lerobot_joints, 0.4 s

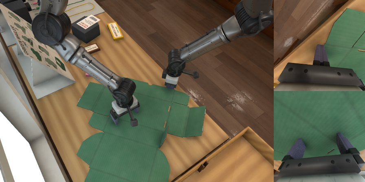R joints 30 6 -119 72 28 -55 37, 162 -1 15, 0 0 -100, 93 -37 0, 94. L joints -41 9 -41 79 -30 -45 167, -95 80 12, 0 0 -100, 95 31 0, 0. Torso joints 732. Base. Camera 551 313 858, -50 -33 -80, -57 82 2
{"right_j1.pos": 29.6, "right_j2.pos": 6.1, "right_j3.pos": -119.2, "right_j4.pos": 72.3, "right_j5.pos": 28.0, "right_j6.pos": -55.1, "right_j7.pos": 36.8, "right_grip.pos": 100, "left_j1.pos": -41.4, "left_j2.pos": 8.6, "left_j3.pos": -41.1, "left_j4.pos": 78.7, "left_j5.pos": -29.8, "left_j6.pos": -45.1, "left_j7.pos": 167.3, "left_grip.pos": 0, "t1.pos": 731.9, "forward.pos": 0.0, "left.pos": 0.0, "turn_left.pos": 0.0}

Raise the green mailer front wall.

{"right_j1.pos": 29.0, "right_j2.pos": 5.6, "right_j3.pos": -119.3, "right_j4.pos": 70.1, "right_j5.pos": 27.9, "right_j6.pos": -53.7, "right_j7.pos": 36.4, "right_grip.pos": 100, "left_j1.pos": -43.2, "left_j2.pos": 7.8, "left_j3.pos": -38.6, "left_j4.pos": 81.5, "left_j5.pos": -29.8, "left_j6.pos": -45.8, "left_j7.pos": 163.8, "left_grip.pos": 0, "t1.pos": 730.8, "forward.pos": 0.0, "left.pos": 0.1, "turn_left.pos": 0.0}
